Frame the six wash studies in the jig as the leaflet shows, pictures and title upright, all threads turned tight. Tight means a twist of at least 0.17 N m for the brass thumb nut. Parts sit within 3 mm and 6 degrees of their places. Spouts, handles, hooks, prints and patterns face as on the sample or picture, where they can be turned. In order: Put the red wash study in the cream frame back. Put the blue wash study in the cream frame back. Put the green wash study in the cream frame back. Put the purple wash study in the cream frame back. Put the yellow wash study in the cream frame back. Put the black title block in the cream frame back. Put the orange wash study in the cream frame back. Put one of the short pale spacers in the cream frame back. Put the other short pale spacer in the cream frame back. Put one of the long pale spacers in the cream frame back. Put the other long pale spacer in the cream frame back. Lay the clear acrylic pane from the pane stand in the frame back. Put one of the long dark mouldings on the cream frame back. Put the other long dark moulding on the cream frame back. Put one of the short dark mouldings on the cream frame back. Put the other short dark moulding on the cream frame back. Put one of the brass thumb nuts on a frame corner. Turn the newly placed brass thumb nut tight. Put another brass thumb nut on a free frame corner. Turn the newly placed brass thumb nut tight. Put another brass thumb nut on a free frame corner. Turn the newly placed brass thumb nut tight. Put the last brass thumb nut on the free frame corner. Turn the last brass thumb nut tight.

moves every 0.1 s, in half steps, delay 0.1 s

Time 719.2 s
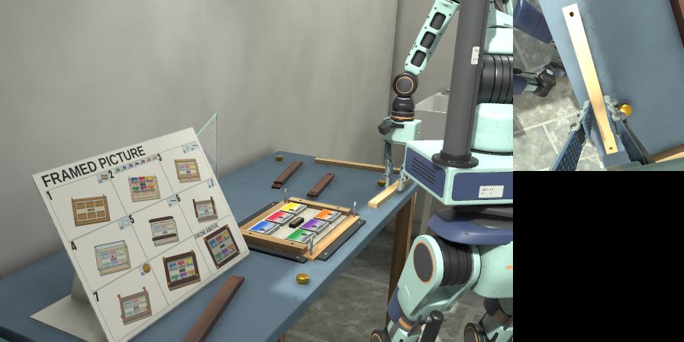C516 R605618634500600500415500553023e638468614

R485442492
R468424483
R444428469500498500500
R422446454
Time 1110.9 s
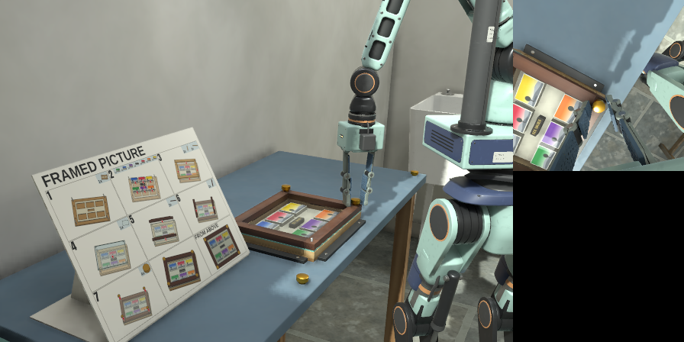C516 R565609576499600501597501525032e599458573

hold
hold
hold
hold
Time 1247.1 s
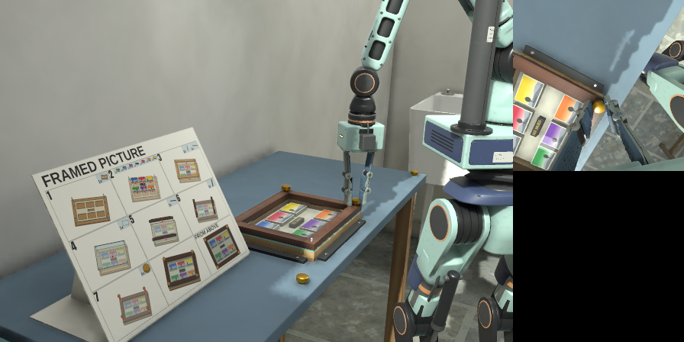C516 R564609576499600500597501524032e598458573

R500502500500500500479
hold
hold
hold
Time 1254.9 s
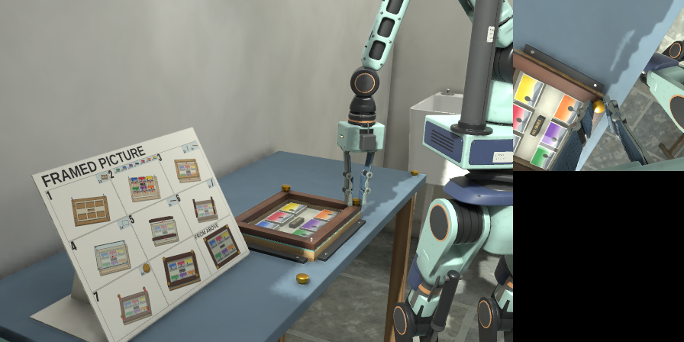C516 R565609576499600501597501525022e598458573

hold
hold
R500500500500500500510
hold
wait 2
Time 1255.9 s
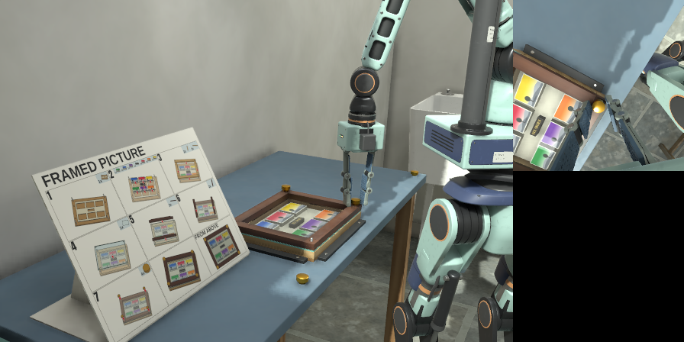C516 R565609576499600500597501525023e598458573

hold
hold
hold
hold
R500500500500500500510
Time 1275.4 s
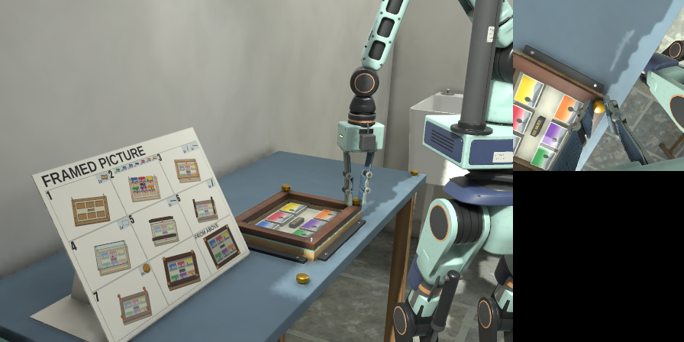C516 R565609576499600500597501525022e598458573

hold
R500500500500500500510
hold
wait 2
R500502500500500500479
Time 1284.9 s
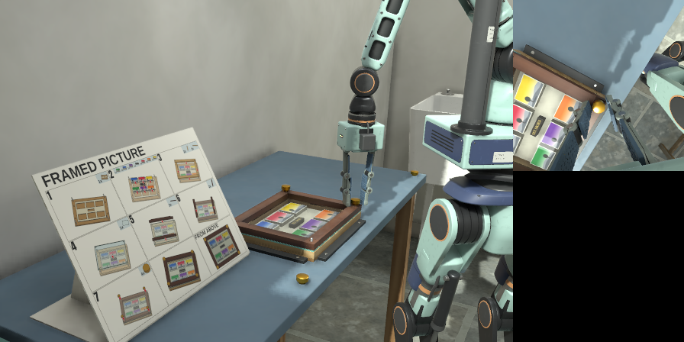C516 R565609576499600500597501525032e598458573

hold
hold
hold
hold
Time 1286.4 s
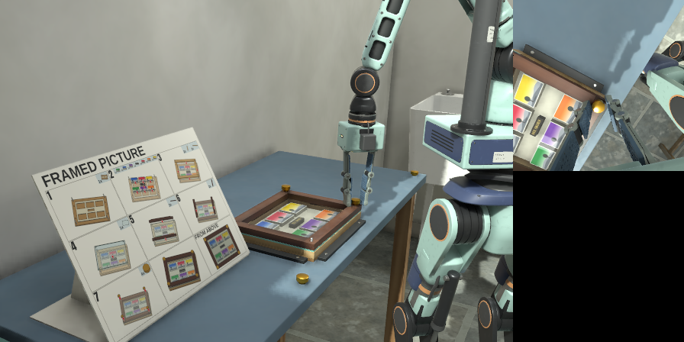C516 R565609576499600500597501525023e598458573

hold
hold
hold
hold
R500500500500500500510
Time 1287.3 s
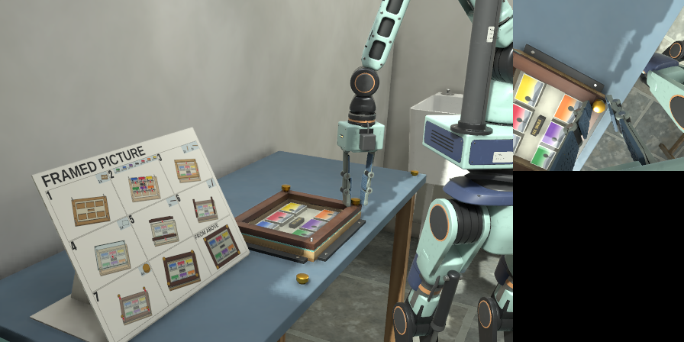C516 R565609576499600500597501525032e599458573

hold
hold
hold
hold
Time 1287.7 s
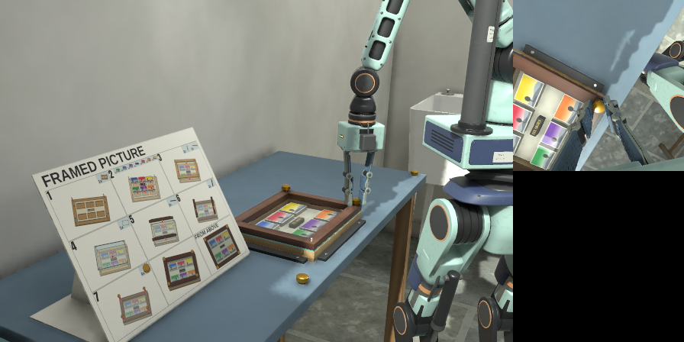C516 R565609576499600500597501525022e598458573

hold
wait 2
R500500500500500500510
hold
hold
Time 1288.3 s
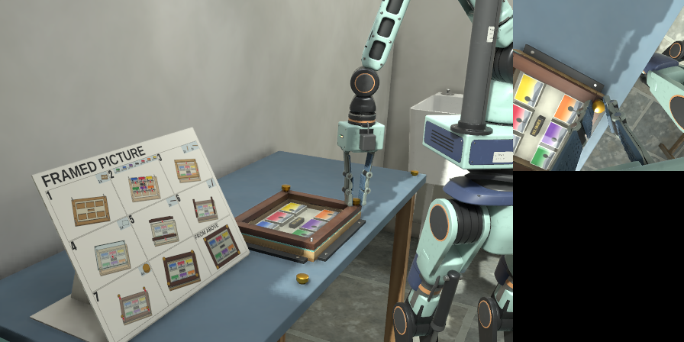C516 R565609576499600500597501525027e599458573

hold
R500502500500500500479
hold
hold
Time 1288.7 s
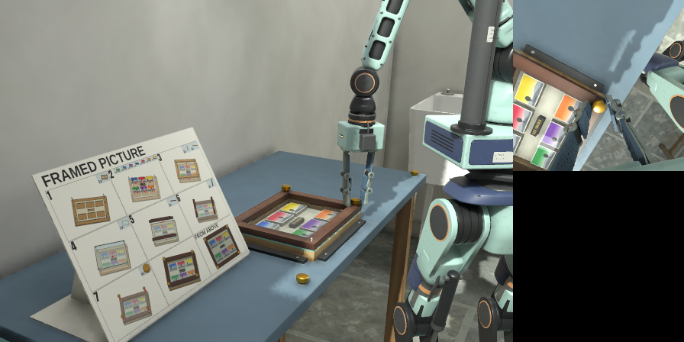C516 R565609576499600500597501525030e598458573

hold
hold
hold
hold
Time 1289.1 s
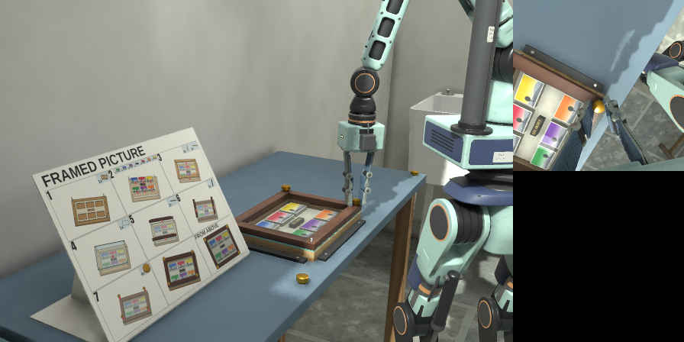C516 R565609576499600500597501525022e598458573

hold
R500500500500500500510
hold
hold
hold
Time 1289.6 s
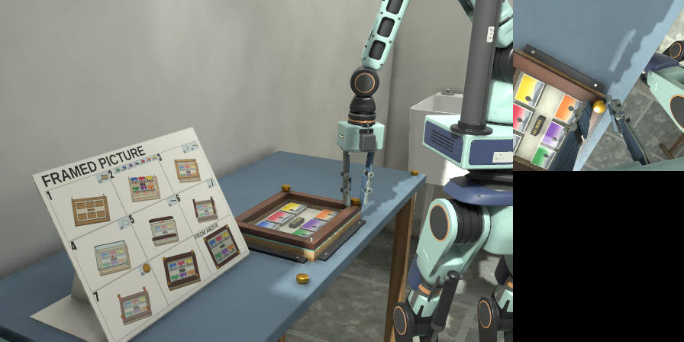C516 R564609576499600500597501525032e599458573

R500502500500500500479
hold
hold
hold
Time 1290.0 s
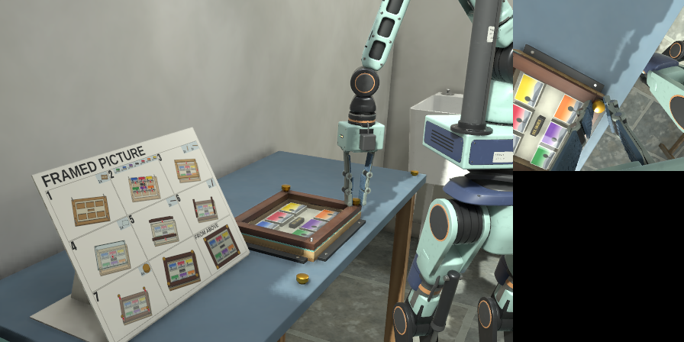C516 R565609576499600500597501525023e598458573

hold
hold
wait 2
R500500500500500500510
hold
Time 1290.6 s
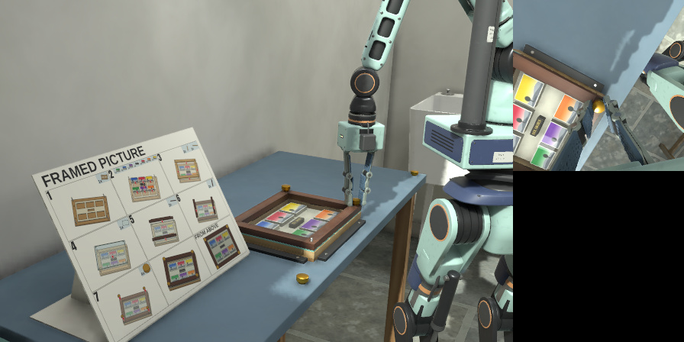C516 R565609576499600500597501525023e598458573

hold
hold
R500502500500500500479
hold
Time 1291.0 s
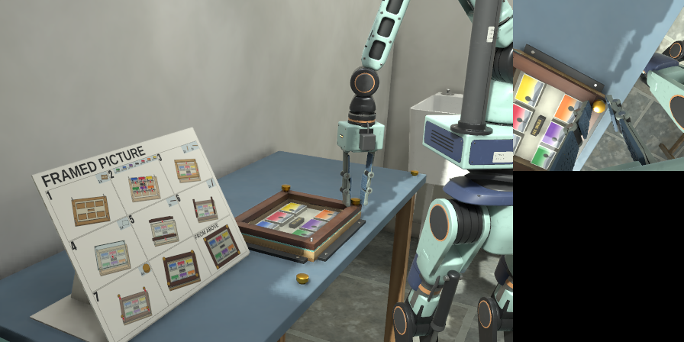C516 R565609576499600500597501525032e598458573

hold
hold
hold
hold
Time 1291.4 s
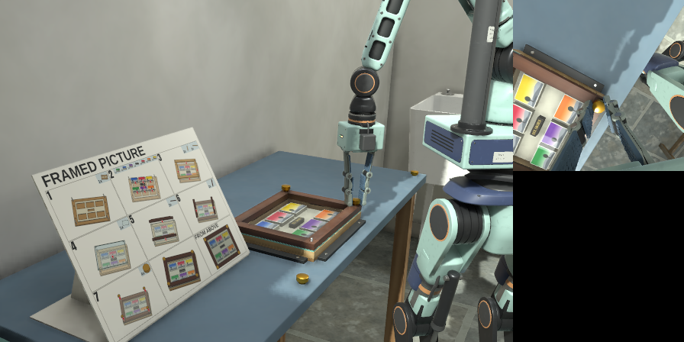C516 R565609576499600500597501525022e598458573

hold
hold
R500500500500500500510
hold
hold
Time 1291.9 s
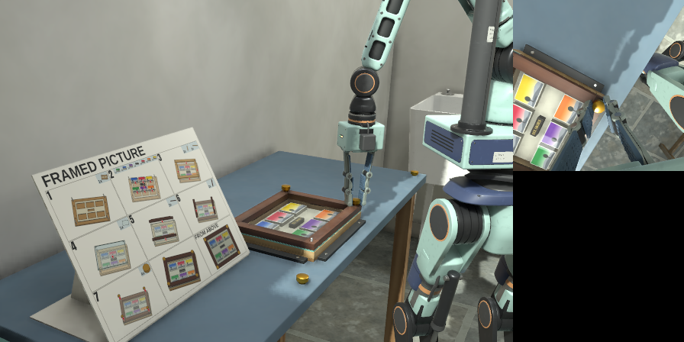C516 R564609576499600500597501525029e599458573

hold
R500502500500500500479
hold
hold
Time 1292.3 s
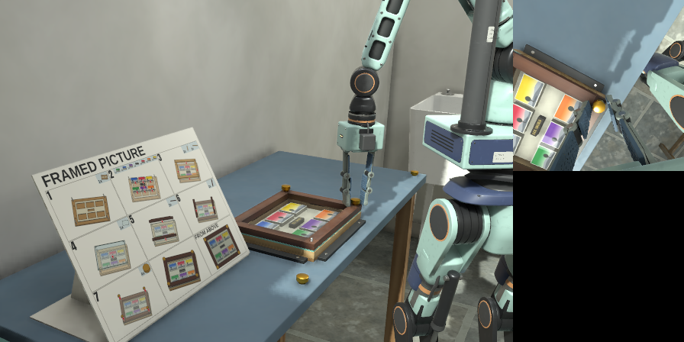C516 R565609576499600500597501525029e598458573

hold
hold
hold
hold
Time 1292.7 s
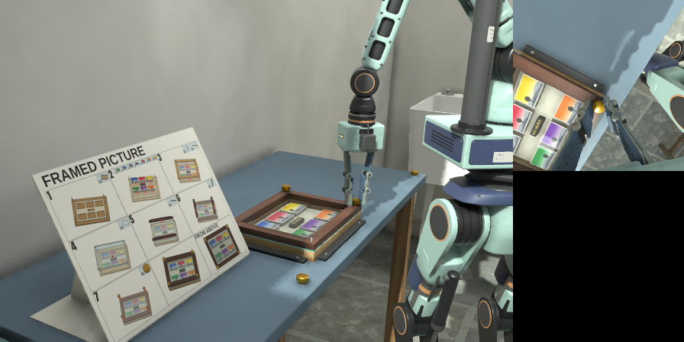C516 R565609576499600500597501525022e598458573

hold
R500500500500500500510
hold
hold
hold
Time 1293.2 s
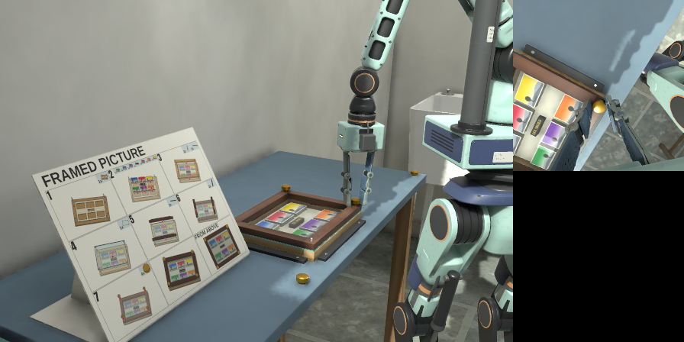C516 R564609576499600500597501525032e599458573

R500502500500500500479
hold
hold
hold
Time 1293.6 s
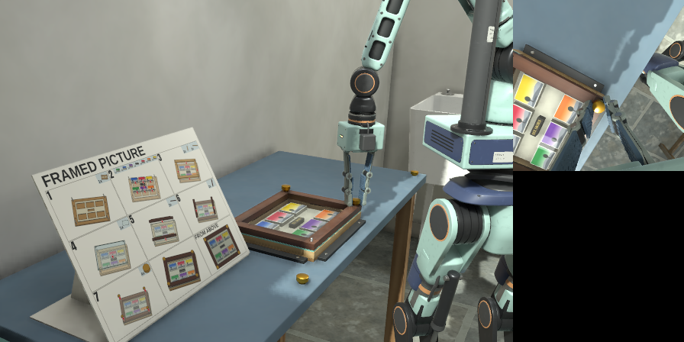C516 R565609576499600500597501525023e598458573

hold
hold
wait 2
R500500500500500500510
hold
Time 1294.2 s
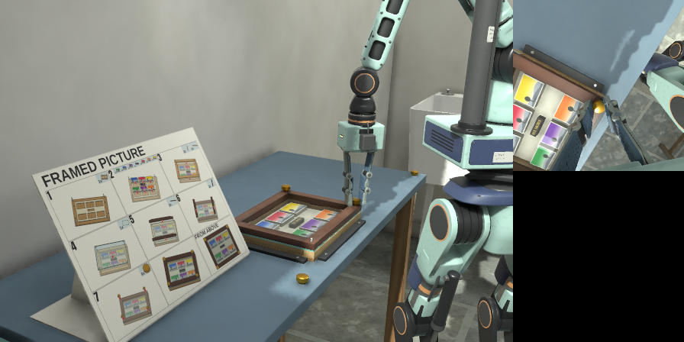C516 R565609576499600500597501525023e598458573

hold
hold
R500502500500500500479
hold
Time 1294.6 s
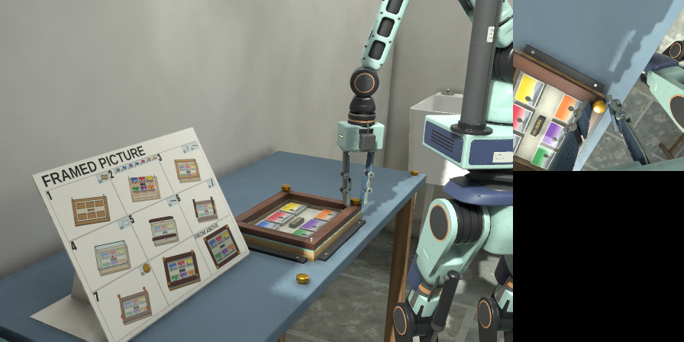C516 R564609576499600500597501525032e598458573

hold
hold
hold
hold
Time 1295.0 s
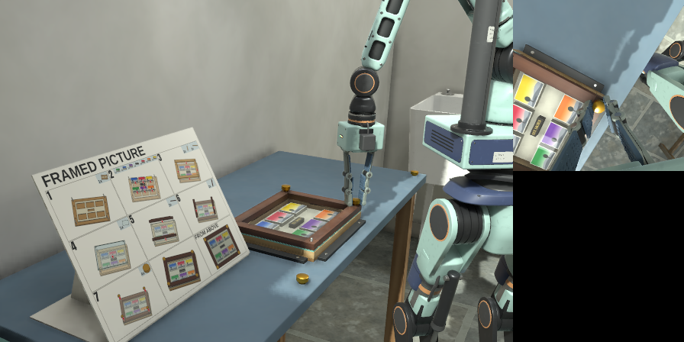C516 R565609576499600500597501525022e598458573

hold
hold
R500500500500500500510
hold
hold
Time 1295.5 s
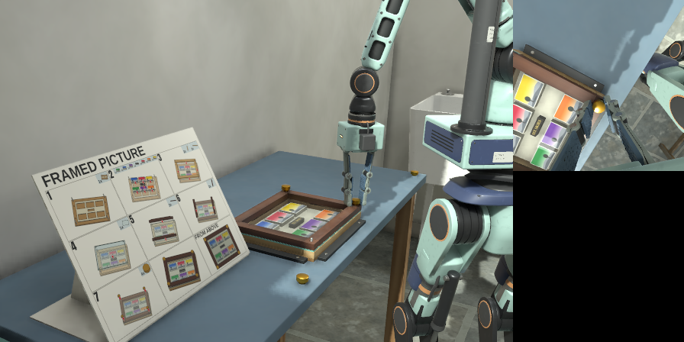C516 R565609576499600500597501525033e598458573

hold
R500502500500500500479
hold
hold
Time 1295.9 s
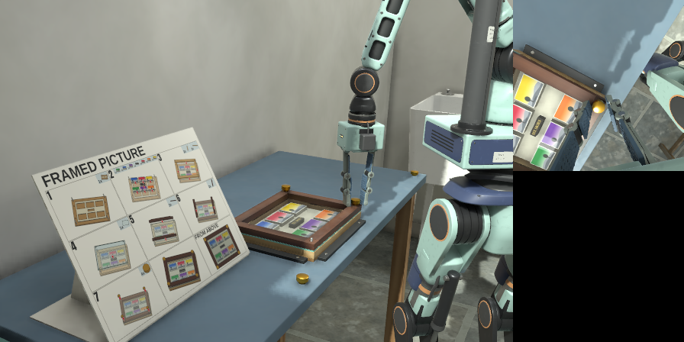C516 R565609576499600500597501525023e598458573

hold
hold
hold
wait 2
R500500500500500500510
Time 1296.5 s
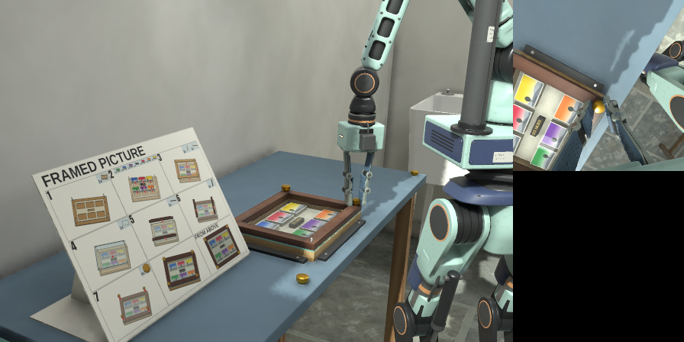C516 R565609576499600500597501525022e598458573

hold
hold
hold
R500502500500500500479
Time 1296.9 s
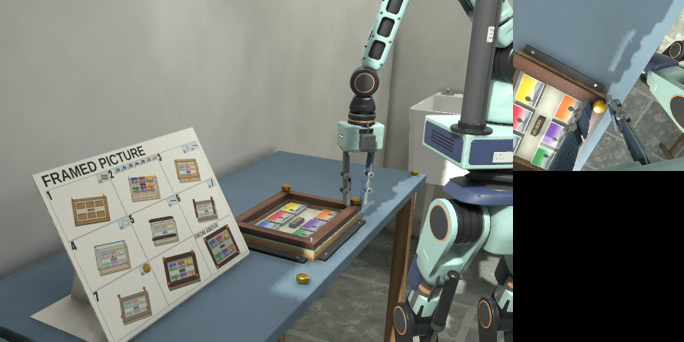C516 R564609576499600500597501525032e599458573

hold
hold
hold
hold
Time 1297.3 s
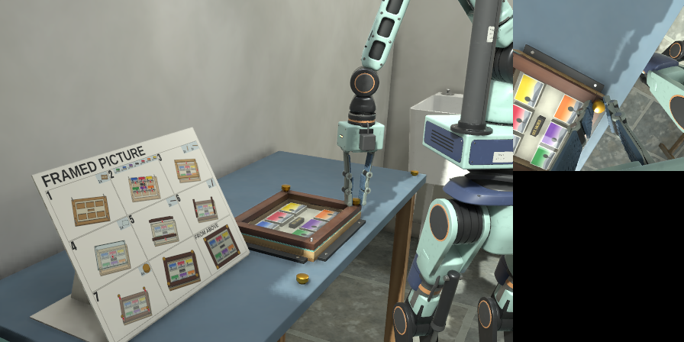C516 R565609576499600500597501525023e598458573

hold
hold
hold
R500500500500500500510
hold
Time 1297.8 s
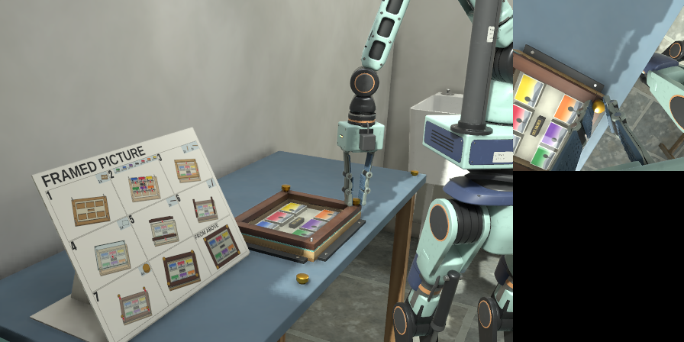C516 R565609576499600500597501525022e598458573

hold
hold
R500502500500500500490
R500502500500500500479
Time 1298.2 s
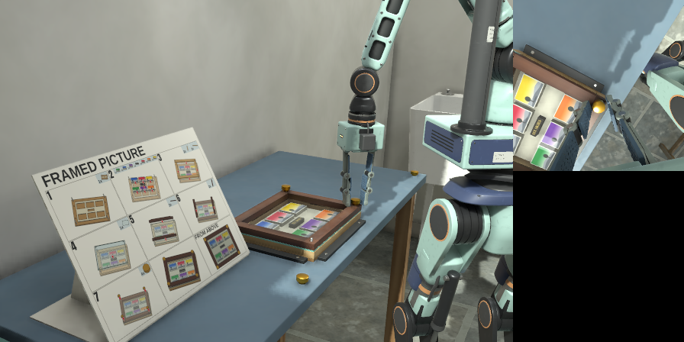C516 R565609576499600500597501525032e598458573

hold
hold
hold
hold
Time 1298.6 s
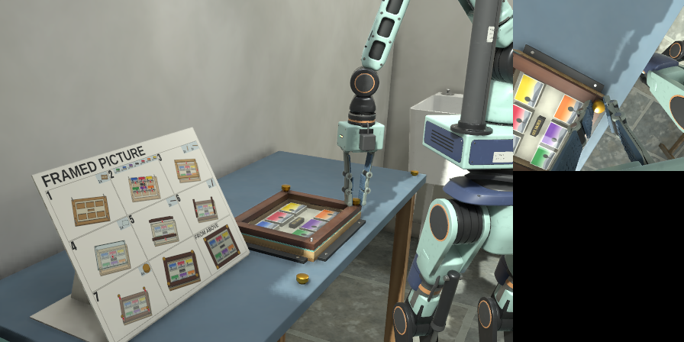C516 R565609576499600500597501525022e598458573

hold
hold
R500500500500500500510
hold
hold
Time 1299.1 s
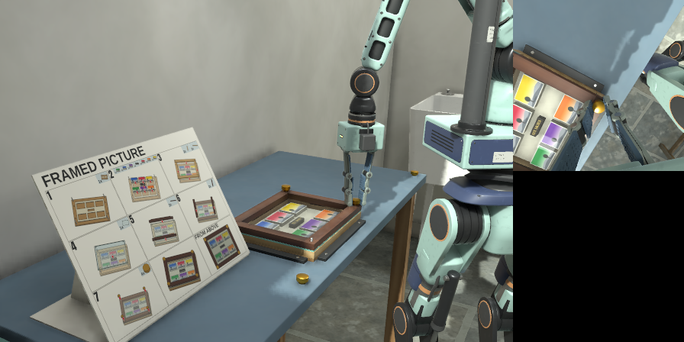C516 R565609576499600500597501525029e599458573

hold
R500502500500500500479
hold
hold
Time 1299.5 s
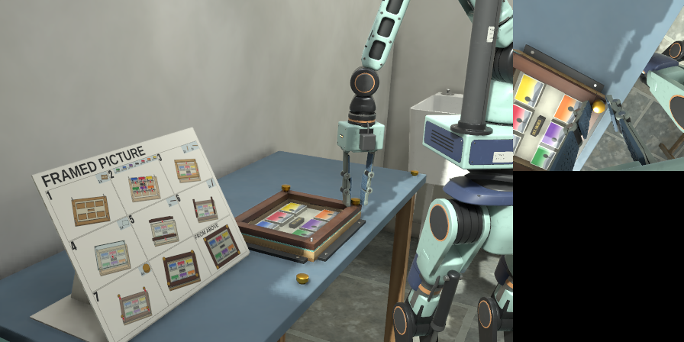C516 R565609576499600500597501525029e598458573

hold
hold
hold
hold
